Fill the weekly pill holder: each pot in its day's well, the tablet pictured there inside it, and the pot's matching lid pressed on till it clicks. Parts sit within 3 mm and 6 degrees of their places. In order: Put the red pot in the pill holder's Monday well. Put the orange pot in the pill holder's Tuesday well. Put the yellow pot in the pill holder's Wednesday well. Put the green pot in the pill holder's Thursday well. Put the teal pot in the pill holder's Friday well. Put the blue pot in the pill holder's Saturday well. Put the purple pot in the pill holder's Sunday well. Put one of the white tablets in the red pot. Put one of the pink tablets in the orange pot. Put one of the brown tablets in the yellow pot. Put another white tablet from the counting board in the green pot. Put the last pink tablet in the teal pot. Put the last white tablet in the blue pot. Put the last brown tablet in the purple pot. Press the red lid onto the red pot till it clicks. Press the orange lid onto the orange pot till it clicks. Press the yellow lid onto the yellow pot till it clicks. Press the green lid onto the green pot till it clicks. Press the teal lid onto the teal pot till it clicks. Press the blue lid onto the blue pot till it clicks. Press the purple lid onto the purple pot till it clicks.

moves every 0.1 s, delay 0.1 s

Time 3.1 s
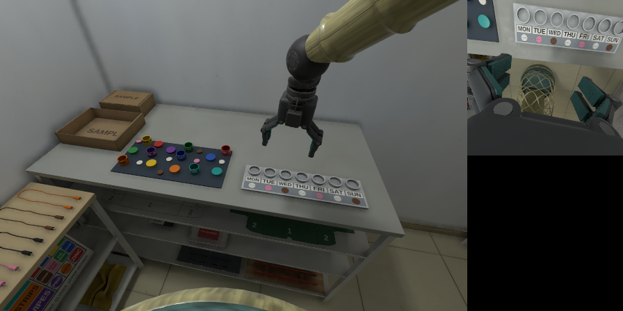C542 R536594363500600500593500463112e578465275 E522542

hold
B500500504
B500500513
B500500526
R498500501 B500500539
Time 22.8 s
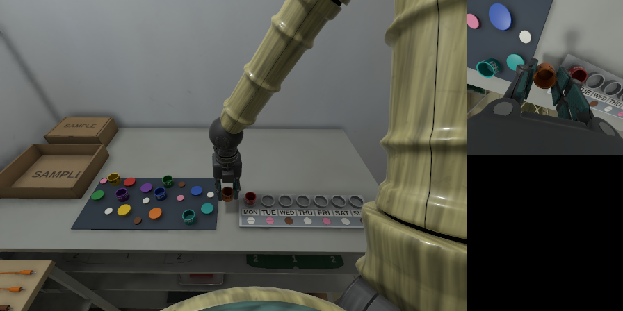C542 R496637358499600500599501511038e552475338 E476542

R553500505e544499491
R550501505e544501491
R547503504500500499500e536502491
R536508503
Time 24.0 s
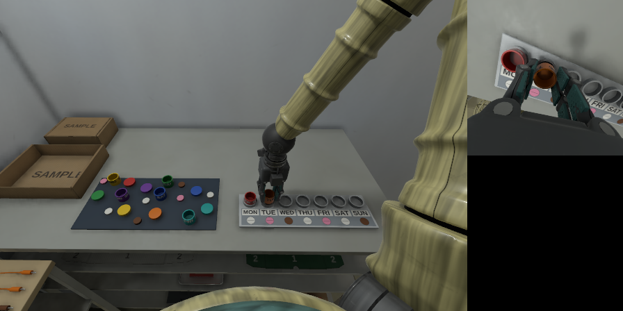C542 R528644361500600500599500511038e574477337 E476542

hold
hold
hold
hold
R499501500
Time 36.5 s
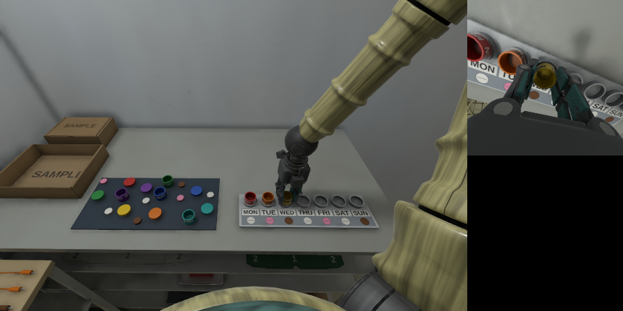C542 R544646361500600500599500511036e587479334 E476542

R500504500
R500504500
hold
R500500500
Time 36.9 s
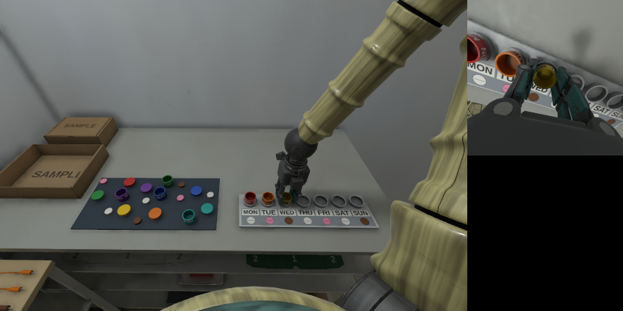C542 R544648361500600500599500511036e585480335 E476542

hold
hold
hold
hold
hold
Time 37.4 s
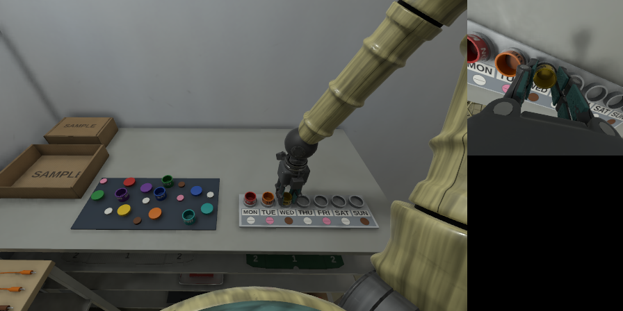C542 R544648362500600500599500511036e585480335 E476542

R499500499500500500510
R499500499500500500509
hold
hold
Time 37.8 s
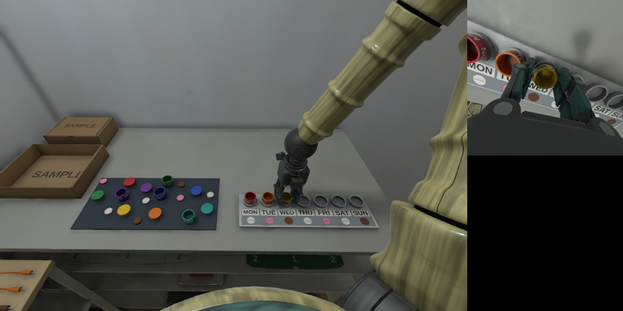C542 R544648361500600500599500511045e585480335 E476542

R500498500
R499491500
R498482500
R493475500
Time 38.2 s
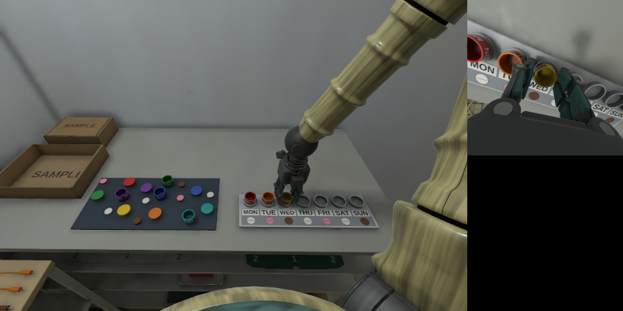C542 R543645361500600500599500511046e586479334 E476542

R486473502e515493481
R473481505500500500500e498496496
R461493508e478499512
R453500510e464501520
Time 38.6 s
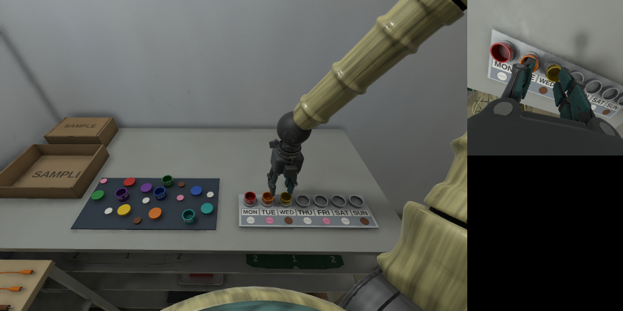C542 R534636363500600500599500511046e590476328 E476542

R449500510500500500509e461503521
R447499509e461504520
R447500510e462505519
R447500511e463506517
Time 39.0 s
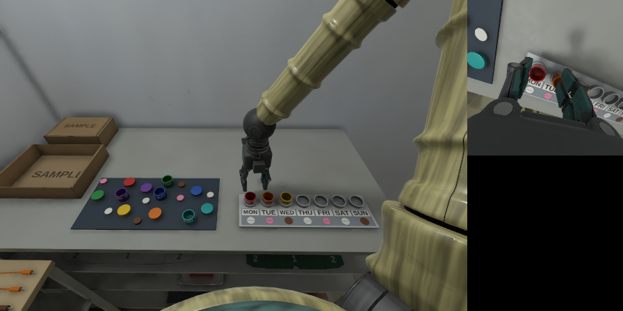C542 R512636367501600500599500511054e573477336 E476542

R447500511e463507516
R447500510e464508515
R447500510e465510514
R446500511e465510513
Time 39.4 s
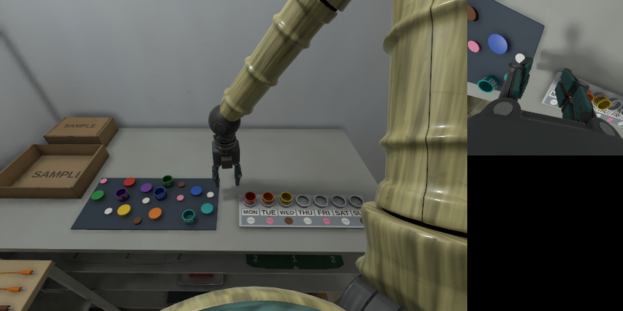C542 R489636371500600500599500511055e556480343 E476542

R447500510e465511511
R447500510e465512510
R447500510e465513510
R447500511e465513509
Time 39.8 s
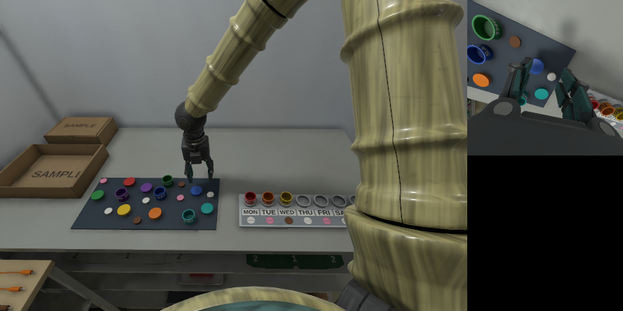C542 R466636375500600499599500511055e540484348 E476542

R448500511e466514508
R451500510e468514507
R456501508e471514506
R466507506e475514505
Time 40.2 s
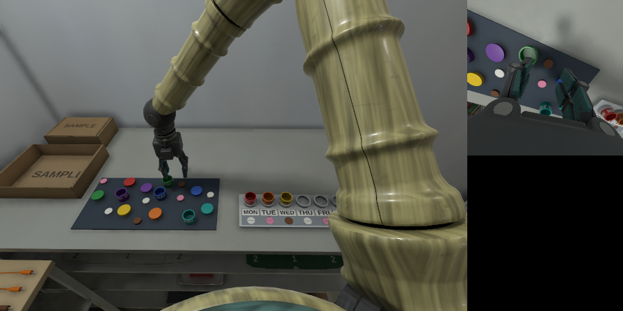C542 R444636379500600499599500511055e525491351 E476542

R477514504e479514506
R488515502e486511505
R496512501e492507503
R500507500e497503502
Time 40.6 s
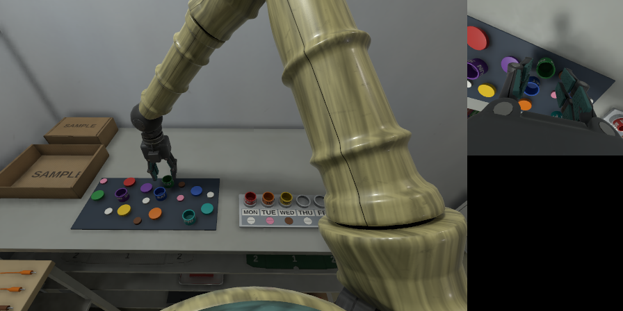C542 R435642381500600499599500511055e515496354 E476542

Re500501501
hold
hold
hold
R501508501
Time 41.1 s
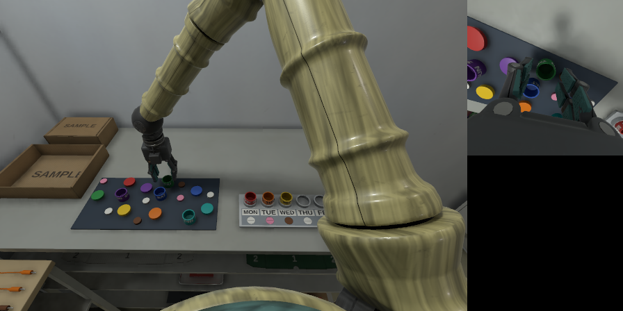C542 R435643381499600500599501511055e514497354 E476542

R501516502
R500517501
R500512500
R500506499
